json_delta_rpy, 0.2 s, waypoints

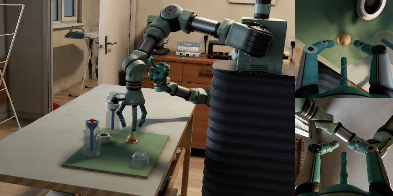R 448 79 304, 1 84 54, -35 -50 79, 30, tips 0 -23 146, 20 11 146, -20 12 146. L 490 260 78, -1 -1 -100, 99 -14 -1, 56, tips 0 36 147, 31 -18 146, -31 -18 146. Camera 116 1749 565, 20 -95 -23, -97 -22 5

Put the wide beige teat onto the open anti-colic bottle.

{"right": {"thumb": {"thumb_x": 0.0, "thumb_y": 0.8, "thumb_z": 0.1}, "index": {"index_x": -0.1, "index_y": 0.0, "index_z": -0.1}, "middle": {"middle_x": -0.5, "middle_y": 0.0, "middle_z": 0.0}}, "left": {"position": {"x": 0.2, "y": -0.5, "z": -33.2}, "grip": 0.32, "thumb": {"thumb_x": 0.0, "thumb_y": -6.0, "thumb_z": 0.0}, "index": {"index_x": -4.0, "index_y": 2.0, "index_z": 0.0}, "middle": {"middle_x": 4.0, "middle_y": 2.0, "middle_z": 0.0}}}
